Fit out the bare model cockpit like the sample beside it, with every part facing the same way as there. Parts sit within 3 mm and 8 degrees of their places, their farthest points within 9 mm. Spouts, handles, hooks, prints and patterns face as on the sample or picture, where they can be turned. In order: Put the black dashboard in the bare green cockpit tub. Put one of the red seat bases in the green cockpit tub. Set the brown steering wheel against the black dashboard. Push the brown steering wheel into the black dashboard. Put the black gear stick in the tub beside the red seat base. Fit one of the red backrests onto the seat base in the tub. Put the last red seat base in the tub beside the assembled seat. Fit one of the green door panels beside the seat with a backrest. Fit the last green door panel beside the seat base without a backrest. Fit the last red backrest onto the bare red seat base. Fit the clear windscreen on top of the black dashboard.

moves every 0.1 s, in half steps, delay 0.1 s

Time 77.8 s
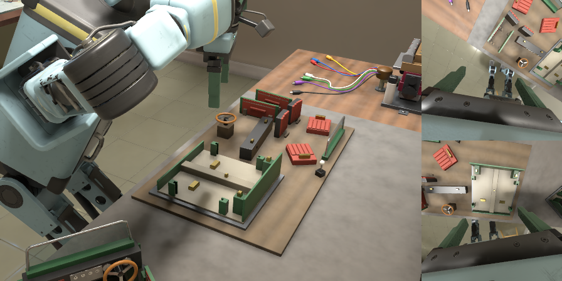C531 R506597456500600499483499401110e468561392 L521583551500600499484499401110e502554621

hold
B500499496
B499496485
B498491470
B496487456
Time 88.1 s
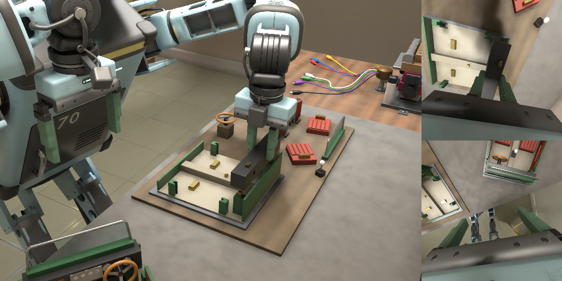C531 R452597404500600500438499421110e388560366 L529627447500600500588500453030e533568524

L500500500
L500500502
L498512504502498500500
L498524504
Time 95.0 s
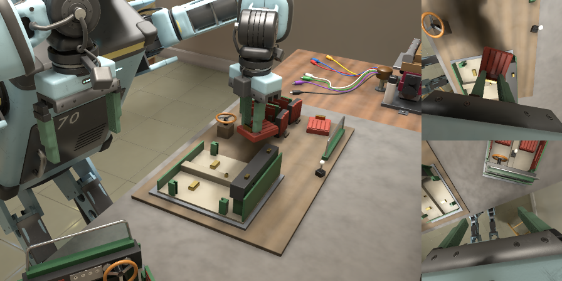C531 R452597404500600500438499421110e388561366 L523621465500600500556500417025e535566542

L423502470500576500500
L423500470502576502500e494496446
L423502468502576502500e490494442
L421506468500576500500e488496440
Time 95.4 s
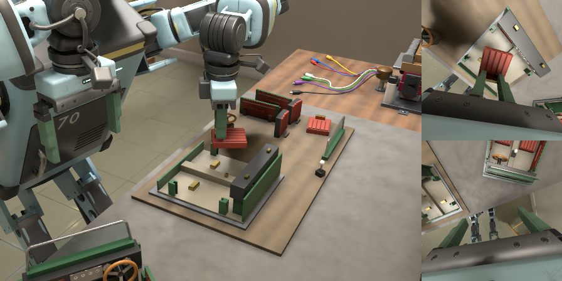C531 R452597404500600500438499421110e388561366 L506621458500600501501501400025e534566531

L423512470500572500500e488504438
L437528474500554502500e490516442
L453548481500532502500e493522454
L474548489500514502500
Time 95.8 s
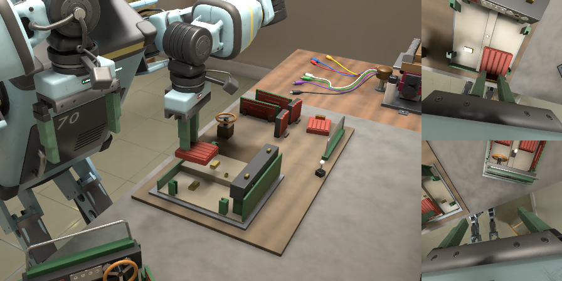C531 R452597404500600500438499421110e388561366 L490626451500600501456501410025e531567518

L492538498500504500500
L500520500
L502506500
hold
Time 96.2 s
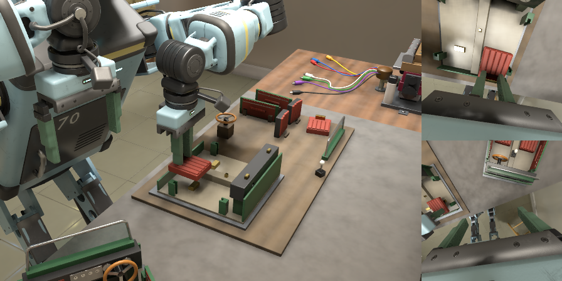C531 R452597404500600500438499421110e388561366 L488633451500600501452501412025e531571514

hold
L502504498500496500500
L504506494498494502500
L502510494498494502500
L500514498500498500500
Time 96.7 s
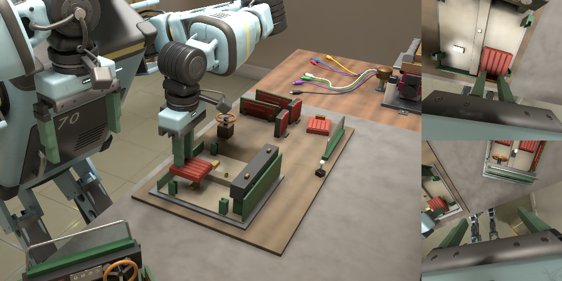C531 R452597404500600500438499421110e388561366 L489634450499600500455500411025e532571514

L500518500
L500520500
L500522502
L500522502
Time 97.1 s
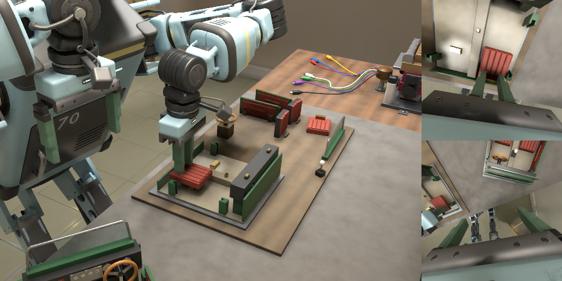C531 R452597404500600500438499421110e388561366 L489638450500600500455500411025e532574513

L500520500
L500520500
L500520500
L500520500
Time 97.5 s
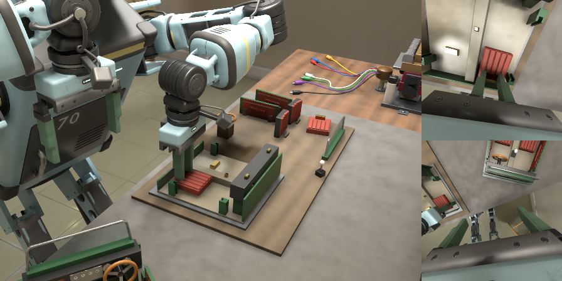C531 R452597404500600500438499421110e388561366 L489642450500600500455500411025e533576512

L500524500
L500526500
hold
Le500506496
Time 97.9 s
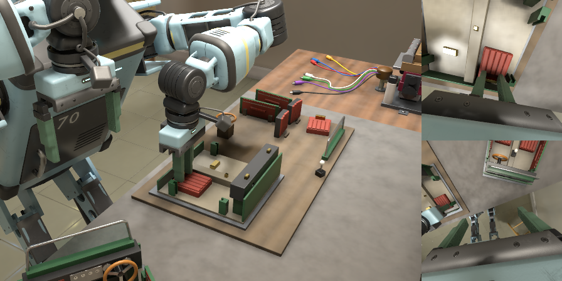C531 R452597404500600500438499421110e388561366 L489643450500600500455500410025e533577512

hold
hold
L500516500
L500506500500500500510
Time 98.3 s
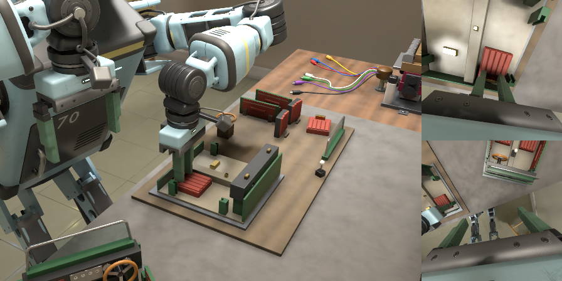C531 R452597404500600500438499421110e388561366 L489643450500600500455500410025e533576512

L500504500
hold
hold
hold
hold
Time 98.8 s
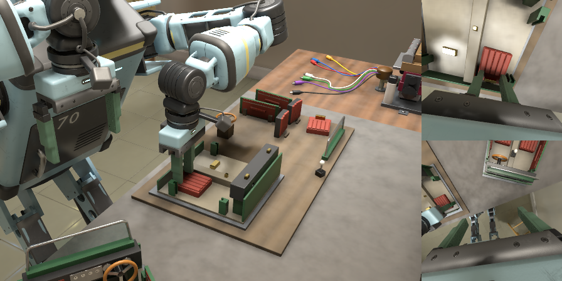C531 R452597404500600500438499421110e388561366 L489643450500600500455500410035e533576512

L502488502
L502472506
L509460520502498502500
L519460541504498508500
L530470569511492522500e523502585
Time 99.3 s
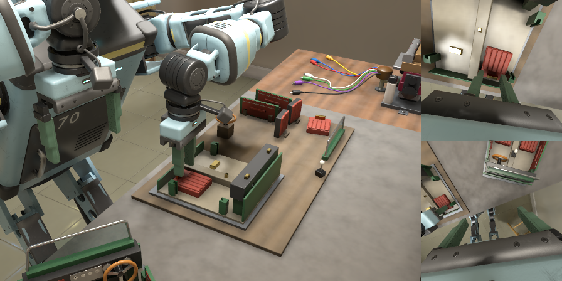C531 R452597404500600500438499421110e388560366 L489638452499600500456500410035e533574515

L537482591519486539535
L539488601520484549500
L539488603520484551500
L539488601518484553500e502544614
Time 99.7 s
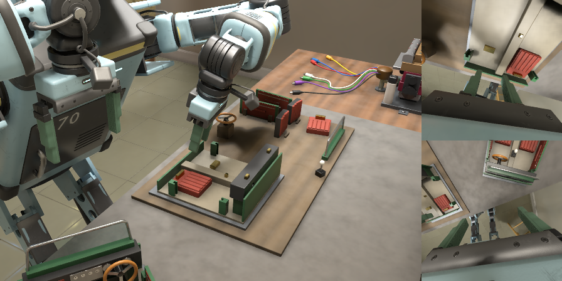C531 R452597404500600500438500421110e388561366 L497633470473596510464499407051e538579537

L539486599518484555500e495536608
L541484599516484555500
L541484595514484550500
L537490585511486542500
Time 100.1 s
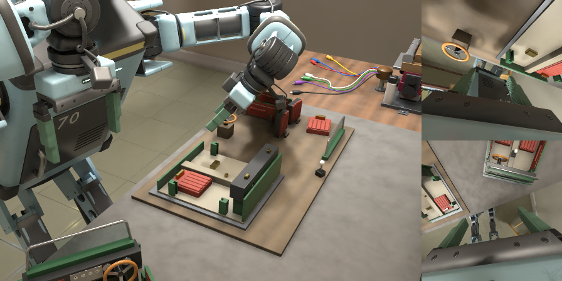C531 R452597404500600500438500421110e388561366 L506630492436576515476499403070e537588561

L534496571507492530500
L523510547505496516500
L511518522
L506514508
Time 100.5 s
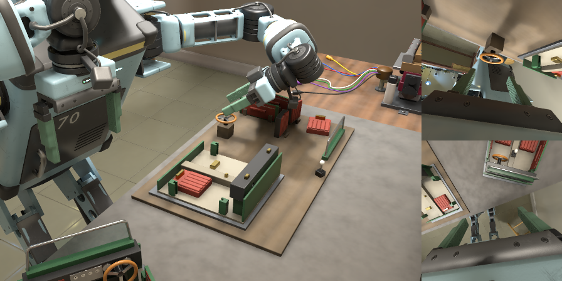C531 R452597404500600500438499421110e388561366 L513629508419557513484499401070e533594574

L502506502
hold
hold
L498510500
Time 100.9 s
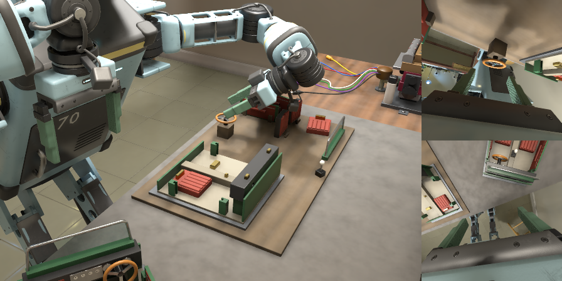C531 R452597404500600500438499421110e388561366 L513631509419557513484500401070e533595574

L494520500500502500500
L492528500
L492532500e500504500
L494530502e500502500
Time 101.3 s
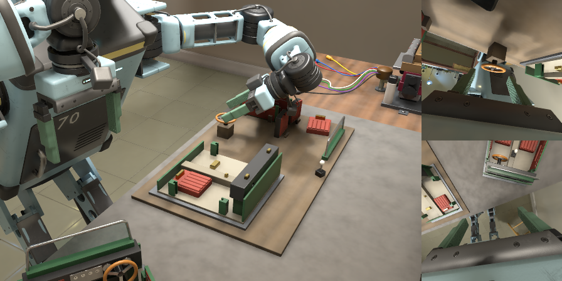C531 R452597404500600500438499421110e388561366 L512635509419557514483500401070e533596574

L496522500
L498512500
hold
hold
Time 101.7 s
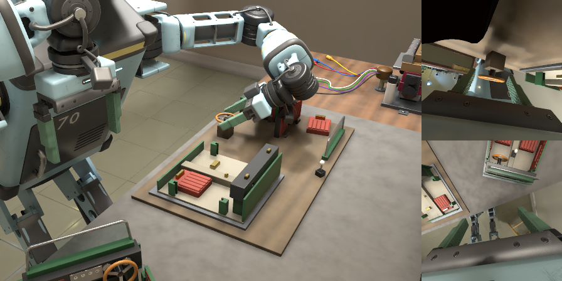C531 R452597404500600500438499421110e388561366 L511640509419557514483500401070e533596574

L500500500500500500460
L500500500500500500460
L500500500500500500460
L500500500500500500490
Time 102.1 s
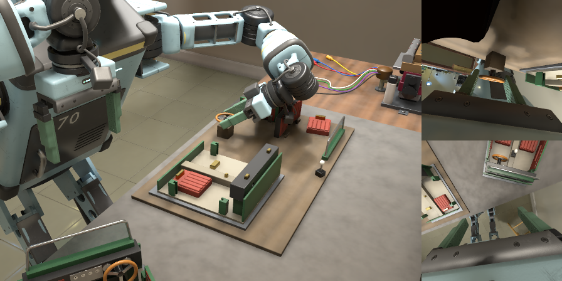C531 R452597404500600500438499421110e388561366 L511640509419557514483500401054e533596574

L500500500500500500490
L500500500500500500490
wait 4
L500482500
L500462500
L500440500
L496426490498502498500
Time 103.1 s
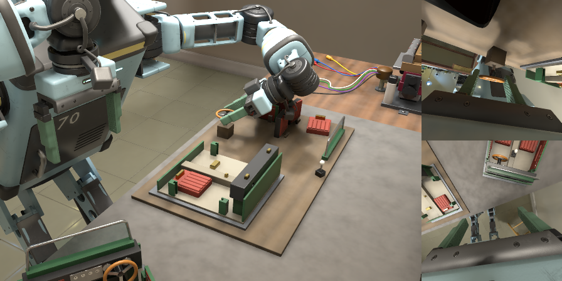C531 R452597404500600500438499421110e388561366 L511636509419558514483500401053e533595575

L491448454497506480500e513466466
L487480416493508460500e524458431
L487504400486512442500
L489516400480514429500
